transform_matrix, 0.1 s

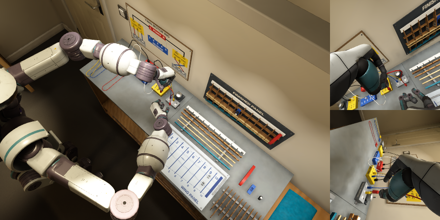R 727 -369 154, 75 10 -66, -1 99 14, 14, tips 22 34 153, 23 82 155, 8 54 93. L 773 -346 333, 0 0 -100, -100 -1 0, 0, tips 24 -50 134, 28 -66 136, 8 -56 78. Base. Camera 286 -821 1421, 30 31 -90, 70 -71 -1
right matrix: -0.666 -0.008 0.746 0.727 0.100 0.990 0.100 -0.369 -0.739 0.142 -0.659 0.154; gripper: 0.014; thumb: 0.022 0.034 0.153; index: 0.023 0.082 0.155; middle: 0.008 0.054 0.093
left matrix: 0.009 -1.000 -0.004 0.773 -1.000 -0.009 -0.003 -0.346 0.003 0.004 -1.000 0.333; gripper: 0.000; thumb: 0.024 -0.050 0.134; index: 0.028 -0.066 0.136; middle: 0.008 -0.056 0.078
base: 0.000 0.000 0.000

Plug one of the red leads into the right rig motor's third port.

right matrix: -0.660 -0.019 0.751 0.743 0.130 0.982 0.138 -0.367 -0.740 0.189 -0.645 0.141; thumb: 0.021 0.034 0.153; middle: 0.008 0.055 0.093
left matrix: 0.009 -1.000 -0.004 0.773 -1.000 -0.009 -0.003 -0.346 0.003 0.004 -1.000 0.332; thumb: 0.026 -0.065 0.126; index: 0.030 -0.052 0.128; middle: 0.009 -0.056 0.079
